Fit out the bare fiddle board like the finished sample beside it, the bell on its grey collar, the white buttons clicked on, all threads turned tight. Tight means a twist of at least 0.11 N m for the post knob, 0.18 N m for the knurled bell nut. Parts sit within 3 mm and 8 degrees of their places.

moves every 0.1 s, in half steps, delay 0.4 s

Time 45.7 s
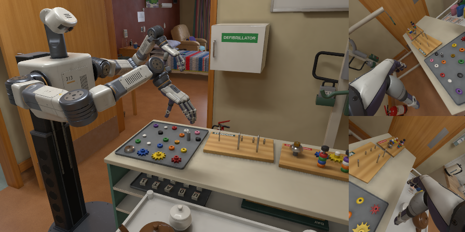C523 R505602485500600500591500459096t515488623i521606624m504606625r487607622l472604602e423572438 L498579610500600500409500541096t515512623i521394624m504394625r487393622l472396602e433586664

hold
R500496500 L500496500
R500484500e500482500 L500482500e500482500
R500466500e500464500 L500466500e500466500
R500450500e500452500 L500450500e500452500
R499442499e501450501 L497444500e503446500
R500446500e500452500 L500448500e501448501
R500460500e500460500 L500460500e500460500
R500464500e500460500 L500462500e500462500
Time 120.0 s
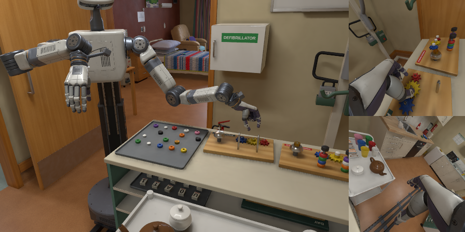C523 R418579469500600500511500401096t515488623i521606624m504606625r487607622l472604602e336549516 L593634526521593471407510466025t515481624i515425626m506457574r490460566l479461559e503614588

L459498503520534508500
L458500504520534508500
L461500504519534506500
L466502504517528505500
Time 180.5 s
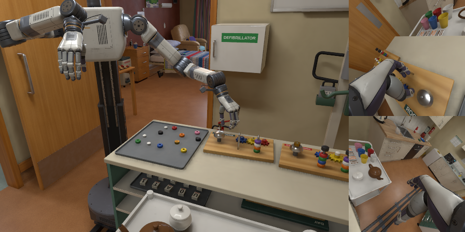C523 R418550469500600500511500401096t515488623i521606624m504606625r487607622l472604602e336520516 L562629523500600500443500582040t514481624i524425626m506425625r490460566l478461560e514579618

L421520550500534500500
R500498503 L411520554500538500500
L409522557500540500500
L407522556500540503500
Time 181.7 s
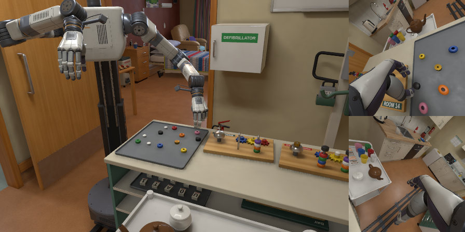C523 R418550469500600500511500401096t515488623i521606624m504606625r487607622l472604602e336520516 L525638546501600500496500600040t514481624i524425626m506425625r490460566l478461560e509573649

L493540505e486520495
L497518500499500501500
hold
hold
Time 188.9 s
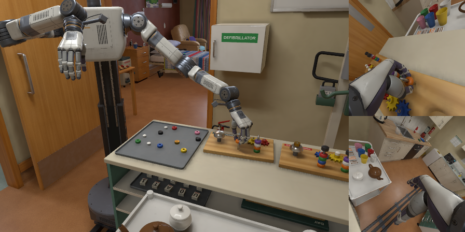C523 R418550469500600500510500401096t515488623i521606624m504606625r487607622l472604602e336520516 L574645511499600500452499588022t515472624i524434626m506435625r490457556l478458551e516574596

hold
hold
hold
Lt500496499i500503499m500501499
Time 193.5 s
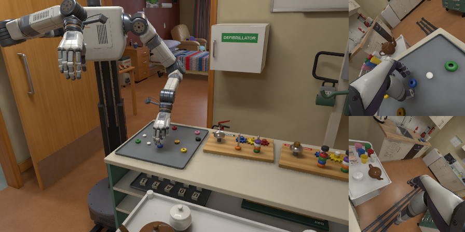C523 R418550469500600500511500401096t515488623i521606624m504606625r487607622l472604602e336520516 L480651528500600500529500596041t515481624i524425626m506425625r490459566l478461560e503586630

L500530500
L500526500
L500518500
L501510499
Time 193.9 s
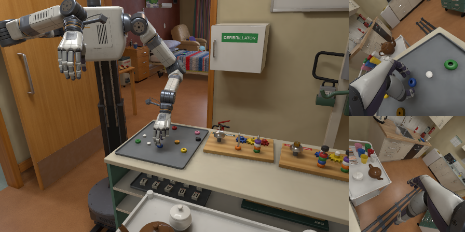C523 R418550469500600500511500401096t515488623i521606624m504606625r487607622l472604602e336520516 L480652528500600500529500596041t515481624i524425626m506425625r490459566l478461560e503585630

hold
hold
hold
Lt500488500i500513500m500512500
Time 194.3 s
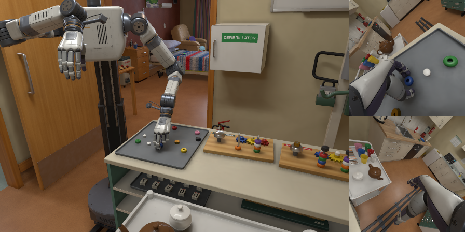C523 R418550469500600500510500401096t515488623i521606624m504606625r487607622l472604602e336520516 L480657528500600500529500596041t515481624i524425626m506425625r490459566l478461560e502587629

hold
Lt500489500i500507499m500511500
Lt500501500i500503499m500502500
Lt501496499i499504499m500502499
Lt501492498i499507499m500504498r500500497l501500498
Lt501488497m500505498
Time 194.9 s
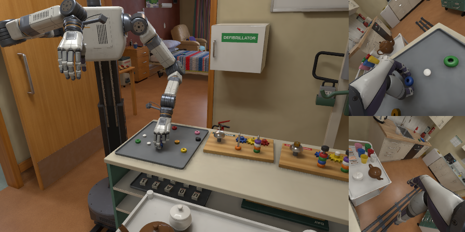C523 R418550469500600500510500401096t515488623i521606624m504606625r487607622l472604602e336520516 L481657528500600500529500596025t515474624i524434626m506434626r490459566l478461560e502587628

Lm500504498r500500497l501499497
L503484500i499506498m500505498r500500497l501500497
L508452497t501491498i499505499m500504499r500500497e512492508
L534434493500494500500r500500497l500500498
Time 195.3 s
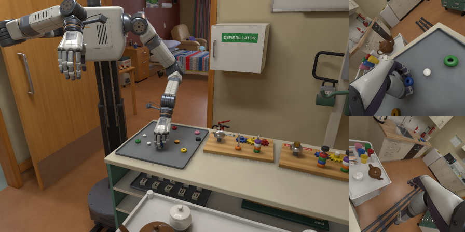C523 R418550469500600500511500401096t515488623i521606624m504606625r487607622l472604602e336520516 L481657528500600500529500596023t515474625i524436626m506435626r490459565l478461559e502587629

L569440488500484500500r500500497l500500498
L598454482500476500500l500500498
L611462477500474500500
L611466477500476500500r500499498l500499498
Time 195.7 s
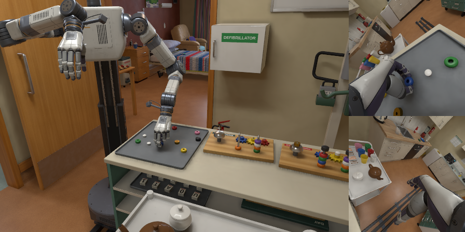C523 R418550469500600500511500401096t515488623i521606624m504606625r487607622l472604602e336520516 L481653528500600500529500596022t515473624i524437626m506436625r490460561l479461556e503586629

L611466477500476500500
L612468479500476500500
L611468480500476500500r499499499l500499499
L612466479500476500500
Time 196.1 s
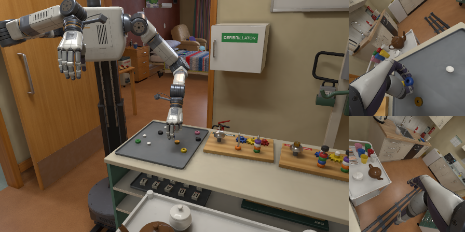C523 R418550469500600500511500401096t515488623i521606624m504606625r487607622l472604602e336520516 L498643525500600500516500599022t515473624i524436626m506435626r490460559l479460553e509581629

L611468477500476500500
L612468479500476500500
L610468479500476500500
L612466479500476497500
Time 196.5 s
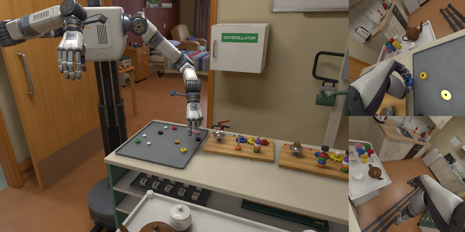C523 R418550469500600500510500401096t515488623i521606624m504606625r487607622l472604602e336520516 L521636521500600500499500600022t515473624i524436626m506435626r490459557l479459552e515576626

L611466477500476497500
L610470479501476499500
L610476479500474500500t501489498i499506499m500505498r500499499
L590498483499480499500t501488497i499507498m500506497
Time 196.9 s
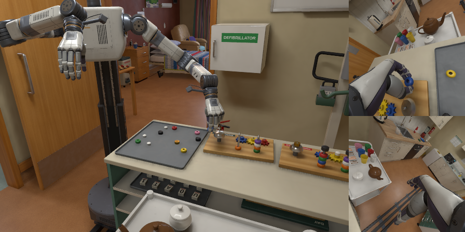C523 R418550469500600500510500401096t515488623i521606624m504606625r487607622l472604602e336520516 L544629516499600500482500598022t515473624i524436626m506435626r490458556l478459551e520572619

L555530488499488499500
L520544496m500506498r500499500
L503530500
L500510500
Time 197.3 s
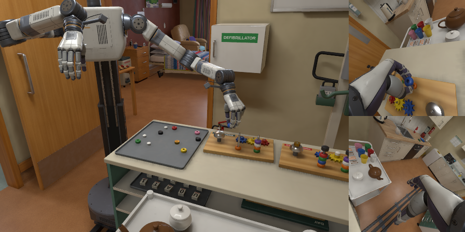C523 R418550469500600500510500401096t515488623i521606624m504606625r487607622l472604602e336520516 L566623512499600500465500594022t515473624i524436626m506435626r490458556l478459551e523568608

Lt501491498i499504499m500504499
hold
L500502500
hold
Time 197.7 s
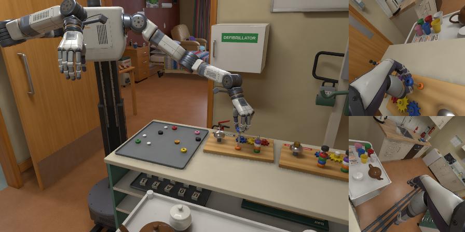C523 R418550469500600500511500401096t515488623i521606624m504606625r487607622l472604602e336520516 L574629511499600500460500592021t515473624i524437626m506436625r490457556l478459551e522569601

hold
hold
L501502499
L501504499
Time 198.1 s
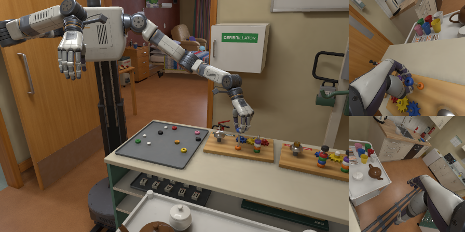C523 R418550469500600500511500401096t515488623i521606624m504606625r487607622l472604602e336520516 L574629511500600500461500592022t515473624i524436626m506435626r490457556l478459551e522569601

L500506497
L499506499
L500506500
L501508501
L500508500
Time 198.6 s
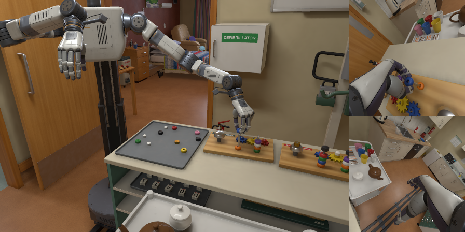C523 R418550469500600500510500401096t515488623i521606624m504606625r487607622l472604602e336520516 L574630511500600500461500592022t515473624i524436626m506435626r490457556l478459551e521569601

L500506500
hold
hold
hold
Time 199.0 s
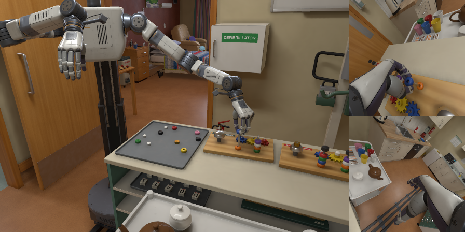C523 R418550469500600500510500401096t515488623i521606624m504606625r487607622l472604602e336520516 L574632511500600500461500592022t515473624i524436626m506435626r490457556l478459551e521570600

L500528500
L500556500
L499574499
L501568499
L499552499
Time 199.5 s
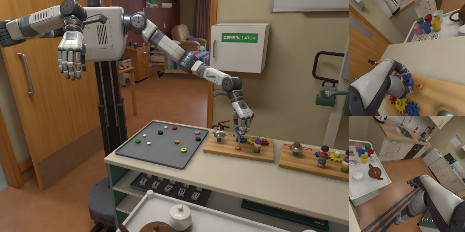C523 R418550469500600500511500401096t515488623i521606624m504606625r487607622l472604602e336520516 L574632510500600500461500592022t515473624i524436626m506435626r490457556l478459551e521570600

L500532500501500499500
hold
hold
Lt502490498m500505498
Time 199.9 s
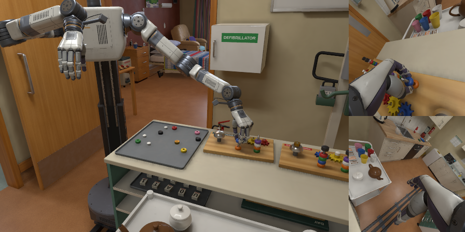C523 R418550469500600500510500401096t515488623i521606624m504606625r487607622l472604602e336520516 L574645510499600500461500592022t515473624i524436626m506435626r490457556l478459551e517573594

L500502500
hold
hold
Lt501495499i500502499m500502499
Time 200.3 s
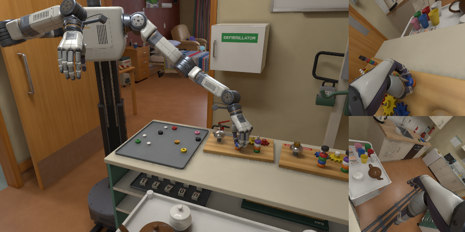C523 R417550469500600500511500401096t515488623i521606624m504606625r487607622l472604602e336520516 L574648510500600500461500592022t515473624i524436626m506436626r490457556l478459551e516573591

Lt499500500i500501500m500500501
Lt500502500i500498500m500498500
Lt500504500i500496500m500496500
Lt500509499i500488499m500490499r500501502l500501501
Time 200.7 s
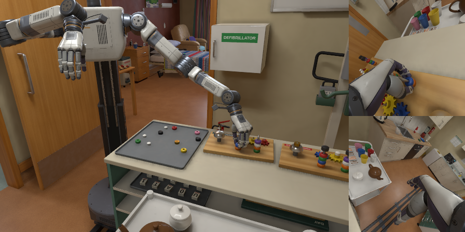C523 R418550469500600500511500401096t515488623i521606624m504606625r487607622l472604602e336520516 L574649510500600500461500592022t515473625i524436626m506436625r490457556l478459551e516573591

Lr500500504l501503503
Lt500504500i499494500m500494500r500502506l500502505
Lm500499500r500501503l500501503
L500498500t500499500r500503504l500500502
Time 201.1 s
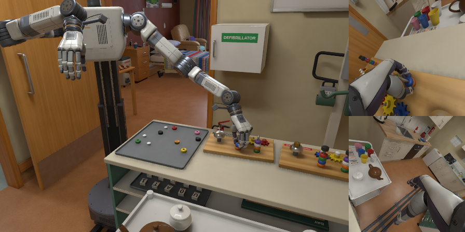C523 R418550469500600500511500401096t515488623i521606624m504606625r487607622l472604602e336520516 L574649510500600500461500592028t515476625i524433626m506433626r490457556l478459551e516573591

L500496500t500499500r500502503l501500502
L501478501r500501503
L501448501r500500502
L500414500l500500502
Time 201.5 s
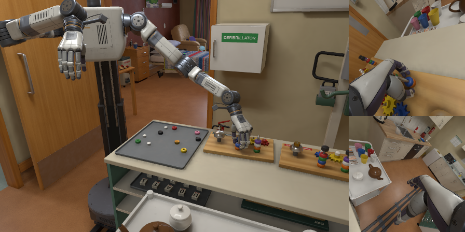C523 R418550469500600500510500401096t515488623i521606624m504606625r487607622l472604602e336520516 L574649510500600500461500592042t515482624i524425626m507425625r490459561l478461555e516573591

L496394502r500500502
L480404506500508500500
L450440513500520500500l500500501
L421480520500532503500
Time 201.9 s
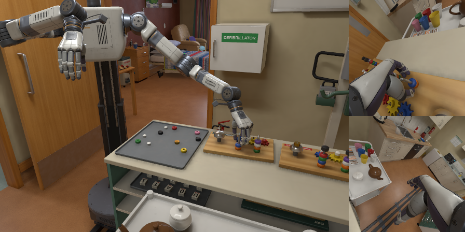C523 R418550469500600500511500401096t515488623i521606624m504606625r487607622l472604602e336520516 L574642510500600500461500592041t515481624i523425626m506426625r490460565l479461557e517573594

L406502522500538503500
L400514525500542500500
L398516525500542500500
L396516527499542501500
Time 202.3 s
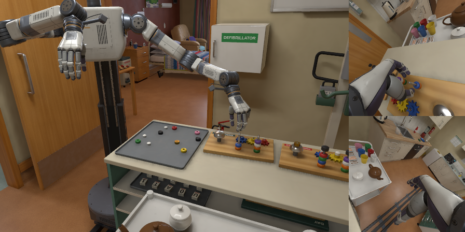C523 R418550469500600500511500401096t515488623i521606624m504606625r487607622l472604602e336520516 L567626512501600500469500595041t515481624i523425626m506426625r490460566l478461559e522569605

L396516527500542503500
L398516525501540501500
L398516525501540501500
L398516525499540501500
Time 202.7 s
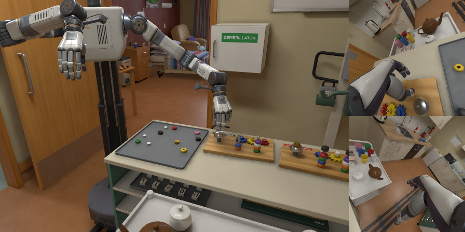C523 R418550469500600500511500401096t515488623i521606624m504606625r487607622l472604602e336520516 L547628517501600500497500600041t515481624i523425626m506426625r490460566l478461559e522570617

L399516526499540501500
L398516525500542503500
L398516525501542501500
L398516525500540500500
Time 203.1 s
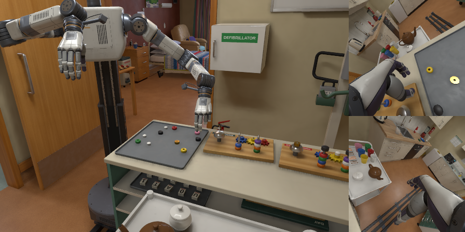C523 R418550469500600500510500401096t515488623i521606624m504606625r487607622l472604602e336520516 L526631522501600500525500597041t515481624i523425626m506426625r490460566l478461559e521570624

L399516526500540500500
L399514526501540501500
L400514525501542501500
L398514525500542500500
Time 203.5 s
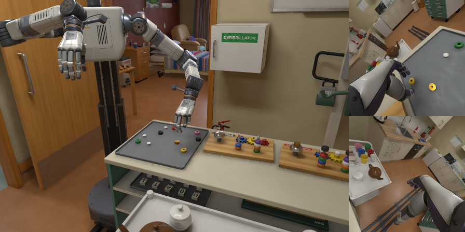C523 R418550469500600500510500401096t515488623i521606624m504606625r487607622l472604602e336520516 L505634528500600500552500585041t515481624i523425626m506426625r490460566l478461559e519571627

L398516525499540501500e478526485
L398514525500540503500e475528483
L399514526501540501500e475530477
L403518525500540500500
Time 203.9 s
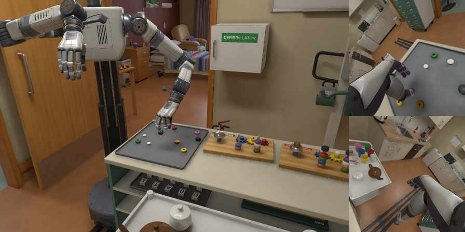C523 R418550469500600500510500401096t515488623i521606624m504606625r487607622l472604602e336520516 L485637533501600500575499567041t515481624i523425626m506426625r490460566l478461559e518573626

L410524523500538500500
L430534517500530500500
L461550510
L485548505
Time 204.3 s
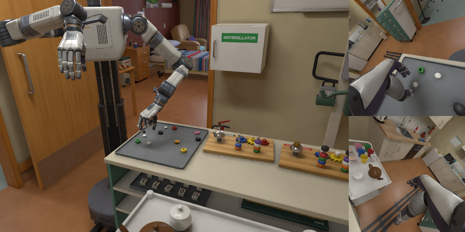C523 R418550469500600500510500401096t515488623i521606624m504606625r487607622l472604602e336520516 L464640538500600500590500543041t515481624i523425626m506426625r490460566l478461559e513579622

L496530502
hold
hold
hold
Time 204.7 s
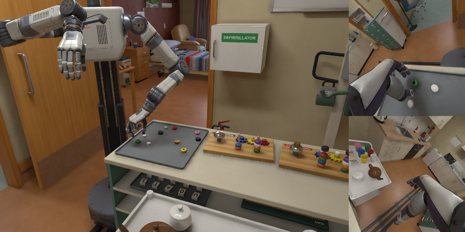C523 R417550469500600500510500401096t515488623i521606624m504606625r487607622l472604602e336520516 L451648541501600500596499527041t515481624i523425626m506426625r490460566l478461559e508584617

L501512499
L501526499
L500532500
L501528501
L501518501
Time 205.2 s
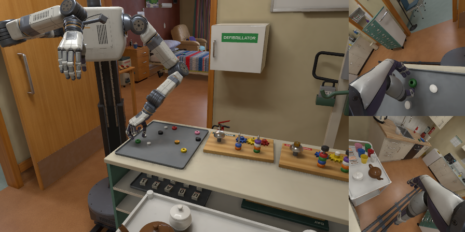C523 R418550469500600500511500401096t515488623i521606624m504606625r487607622l472604602e336520516 L451651541500600500596500527041t515481624i523425626m506426625r490460566l478461559e506586618

L500510500
hold
hold
hold
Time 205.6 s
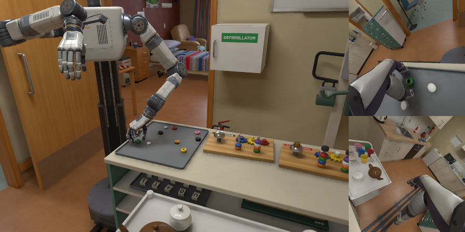C523 R418550469500600500510500401096t515488623i521606624m504606625r487607622l472604602e336520516 L451656541500600500596500527041t515481624i523425626m506426625r490460566l478461559e505587617

Lt500488500i500513500m500512500
hold
Lt500489500i500507499m500511500
Lt500500499i500503499m500501499
Lt500495499i500504499m500501499r500499499
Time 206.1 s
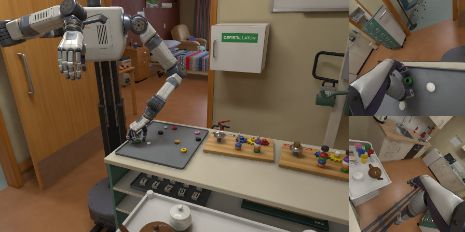C523 R418550469500600500510500401096t515488623i521606624m504606625r487607622l472604602e336520516 L451657541500600500596500527040t515481624i523426626m506426625r490460566l478461559e504587617

Lt501491497i499507499m500503498r500500497l501499498
L504484498t501491498i499505499
L510452498t501491498i499506499m499504499r500500497l501499497
L532436492500490500500r500500497
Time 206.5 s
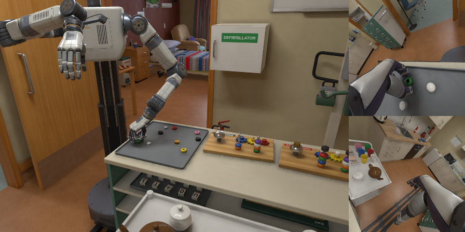C523 R418550469500600500510500401096t515488623i521606624m504606625r487607622l472604602e336520516 L451657541500600500596500527024t515474625i524435626m507435626r490460566l478461559e504587617

L564446483501476501500t501491498m500504499r500500497l500500498
L591462478501464501500t501490498i499507498r500500497l500500498e531470529
L605472475500460500500r500500497l500500498
L609476473500458500500t501489498m500504499l500499498
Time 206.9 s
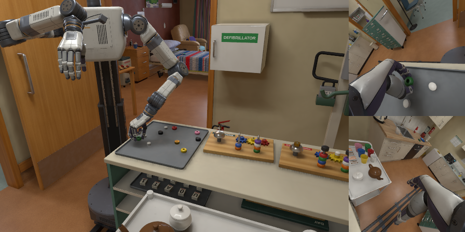C523 R418550469500600500511500401096t515488623i521606624m504606625r487607622l472604602e336520516 L453651541500600500596500528022t515473624i524436626m506436625r490460563l479460557e506586617

L608476472500458500500t501489497r500499497l500499498
L608476472500458500500l500499498
L608476472499460499500t502488497i499507498m500505498l500499498
L609478473499460499500r500499499
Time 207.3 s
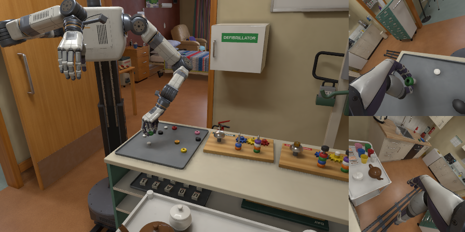C523 R418550469500600500511500401096t515488623i521606624m504606625r487607622l472604602e336520516 L471643536500600500586500551022t515473624i524436626m507436625r490460560l479460554e513580622

L609476473500460500500
L607476473500460500500
L608476472501460499500t501488497r499499499
L608476472501460499500
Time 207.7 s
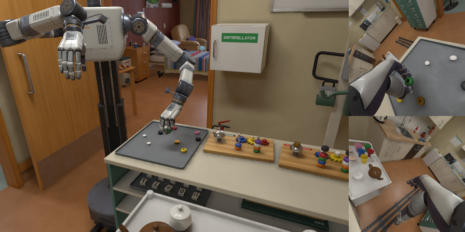C523 R418550469500600500511500401096t515488623i521606624m504606625r487607622l472604602e336520516 L493638530500600500568500573022t515473624i524436626m507436625r490459557l478459552e517574625

L608476472501460499500
L607476473499458499500
L609476473499458499500
L607476473499460499500
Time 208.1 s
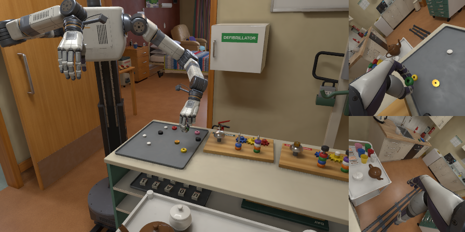C523 R418550469500600500511500401096t515488623i521606624m504606625r487607622l472604602e336520516 L516634525499600500544500590022t515473624i524436626m507436625r490458556l478458551e520570625

L608476472501460499500
L608476472501460499500
L608476472501460499500
L604480473499458499500
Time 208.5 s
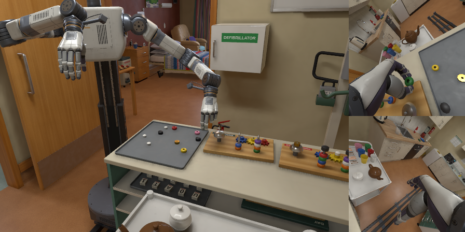C523 R418550469500600500510500401096t515488623i521606624m504606625r487607622l472604602e336520516 L538629520499600500516500599021t515473624i524436626m507436625r490458556l478458551e523568621

L597486475499458499500
L576508480500468497500
L546534488
L518546495501496499500
